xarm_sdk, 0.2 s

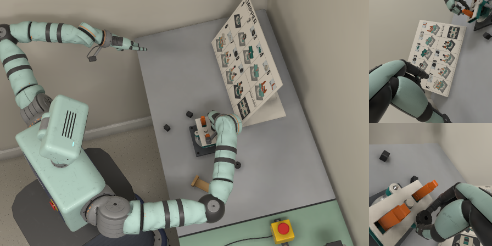R 559 -93 91, 0 0 -100, 23 97 0, 11, tips 13 22 104, 13 55 105, 6 36 60. L 478 301 223, 45 8 -89, -64 73 -26, 61, tips 13 11 103, 13 -89 104, 5 -37 63. Base. Camera 74 -784 1838, 21 40 -89, 81 -59 -7
right.set_servo_cartesian([559.0, -93.3, 90.8, -179.9, 0.0, 166.7])
right.set_gripper_position(112)
right.move_thumb(12.5, 22.3, 104.0)
right.move_index(13.0, 54.8, 104.8)
right.move_middle(5.5, 36.2, 60.0)
left.set_servo_cartesian([477.9, 301.4, 223.1, -163.9, 22.2, -132.7])
left.set_gripper_position(641)
left.move_thumb(12.8, 10.6, 103.2)
left.move_index(13.0, -88.8, 103.9)
left.move_middle(4.7, -36.8, 63.0)
base.move(0.0, 0.0, 0.0)

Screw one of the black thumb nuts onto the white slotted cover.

right.set_servo_cartesian([558.6, -92.9, 90.9, -179.8, 0.0, 142.0])
right.set_gripper_position(0)
right.move_thumb(13.6, 32.8, 102.0)
right.move_index(14.0, 47.1, 102.7)
right.move_middle(5.5, 36.2, 57.1)
left.set_gripper_position(639)
left.move_thumb(12.7, 10.2, 103.3)
left.move_index(12.9, -89.0, 104.2)
left.move_middle(4.7, -36.7, 62.9)
base.move(0.1, 0.1, 0.0)
